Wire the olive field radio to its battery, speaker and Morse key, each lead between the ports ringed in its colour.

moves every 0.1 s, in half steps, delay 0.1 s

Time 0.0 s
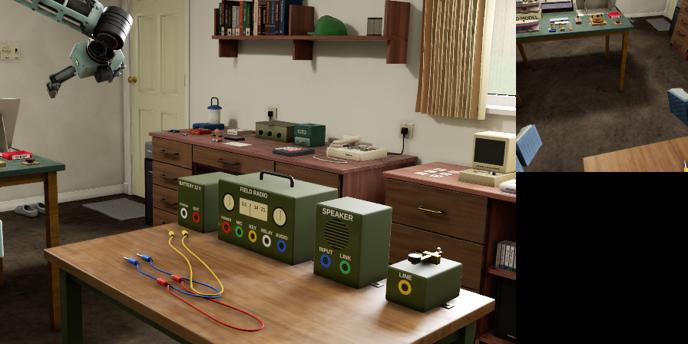C511 R398522636455547576576477560138e349460563

hold
B500498501
B501494503
B501489506
B502483509
B503478512
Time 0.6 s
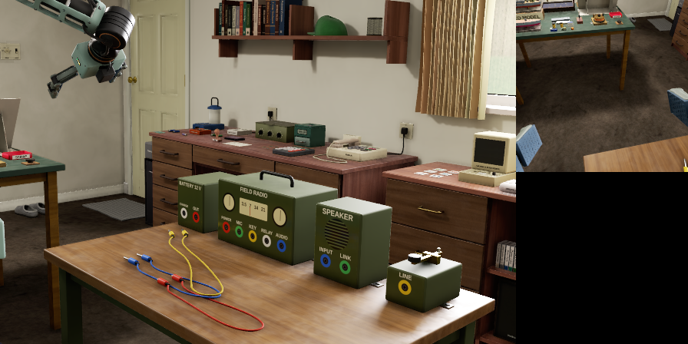C511 R399522634454547575576477561138e350460562

B504473514
B504469516
B504467517
B504466518
B504465518
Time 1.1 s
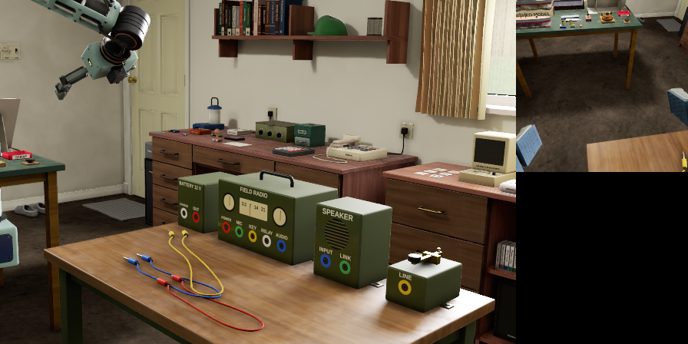C511 R406522625449547572572477566138e361460551

B505465518
B505465518
B504468517
B503471515
B503474514
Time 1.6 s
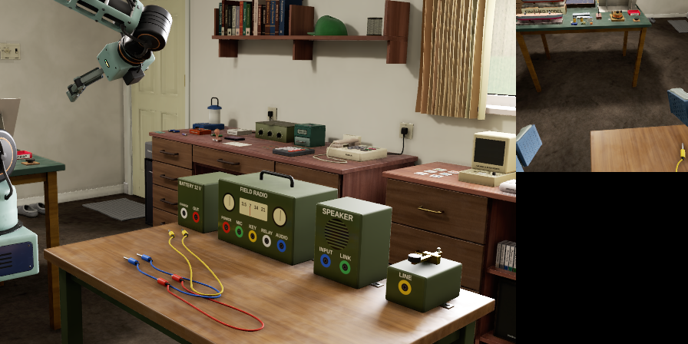C511 R415522615445547569567477570138e375460538

B503479511
B502484508
B501490505
hold
hold
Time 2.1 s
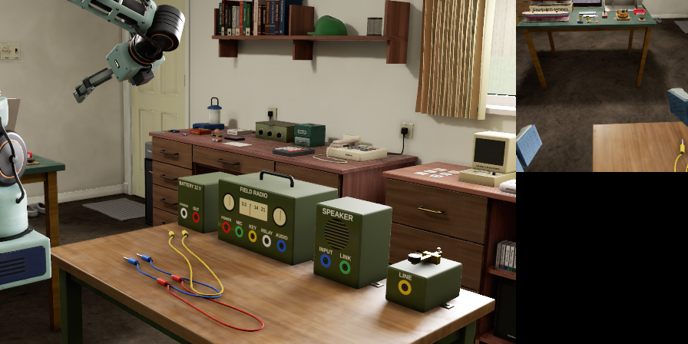C511 R419522610442547567565477572138e383460531

hold
hold
hold
R502506505502502501460
R507514511501504503460
R515532524504508508460
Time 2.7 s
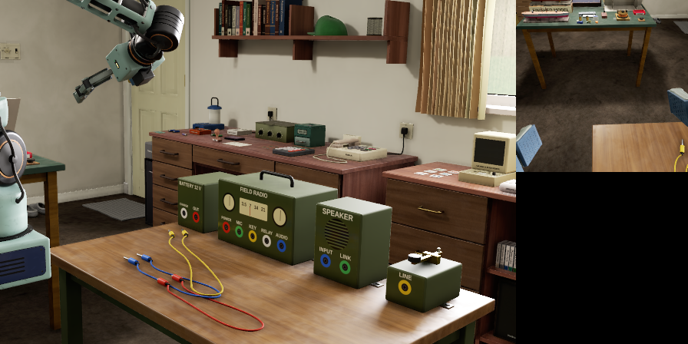C511 R419522611443547567565476572138e383460531

R523552542507514511460
R531570556508518513460
R533580561506520513460
R536584564505520510460
R537582562505518508460
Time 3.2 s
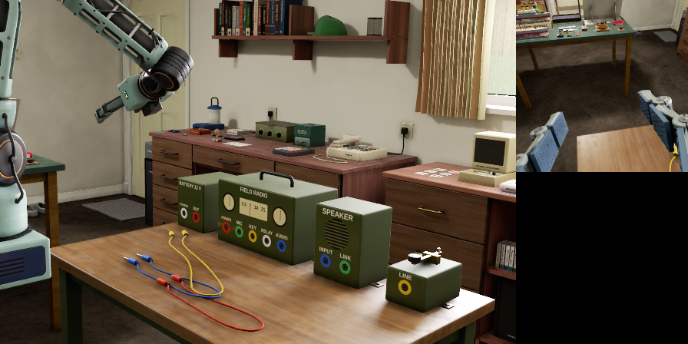C511 R425538623448537577576480562079e391461554

R537584562502516507468
R539586563500514506500
R538586565496514505500e544556590
R536584564494514504500e535556581
R535582563493512502500e529554568
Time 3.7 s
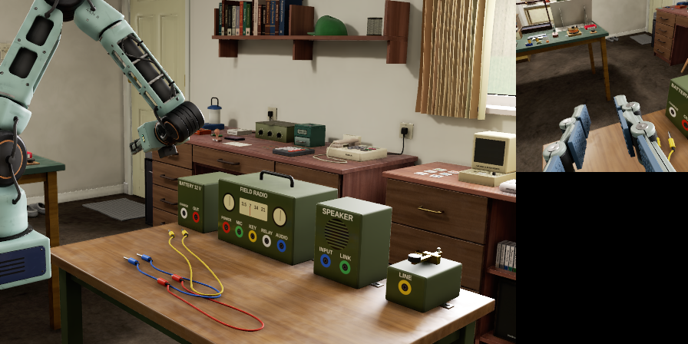C511 R436561640456533584585486550032e406474583

R537584562491512501500e527556561
R537584562489510500500
R535584563487510500500
R536586564485510499500
R536584564484512498500e505554546
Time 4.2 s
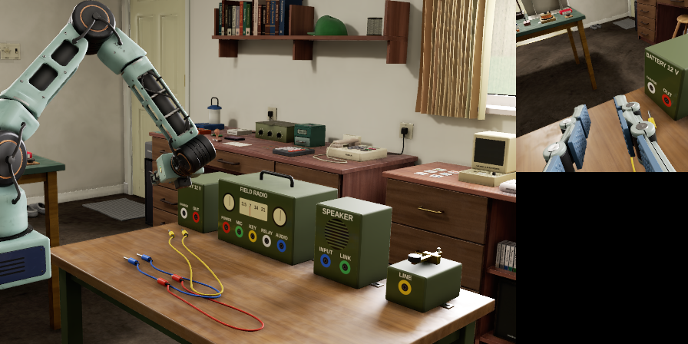C511 R445585657463539584590492543032e414490600

R536582564482512498500e498554546
R535582563480512497500e498552540
R535580562480512497500e498550535
R531572556480510497500e495546532
R524556547484510498500e493538525
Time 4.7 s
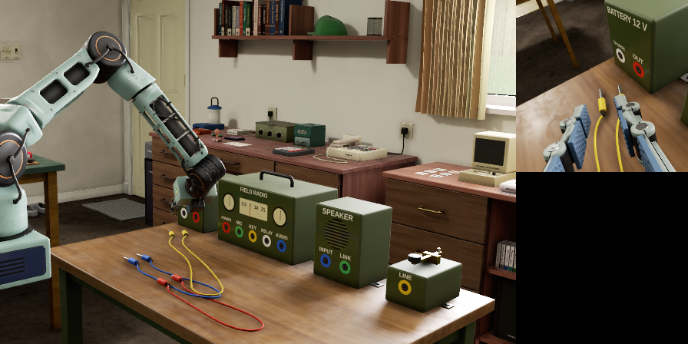C511 R455608673471553580593498535032e416506611

R518538534488508498500e492524516
R512520521492506497500e492514510
R505508510
R501502503
hold
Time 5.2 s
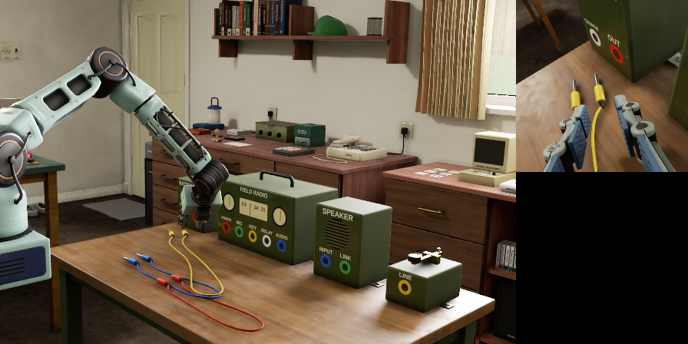C511 R459618681476561575595500530032e415513615

hold
hold
R497500509
R493502521
R484510539500498500500
R480520550
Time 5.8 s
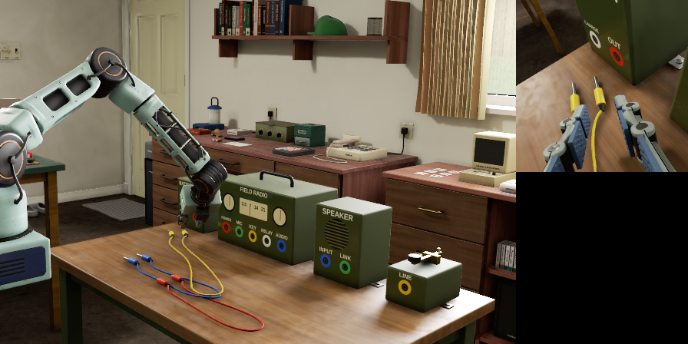C511 R459618683476561576595500530032e415514616

R481532546
R485534535500498500500
R491530520e497530514
R497522508500500500490
R499514502
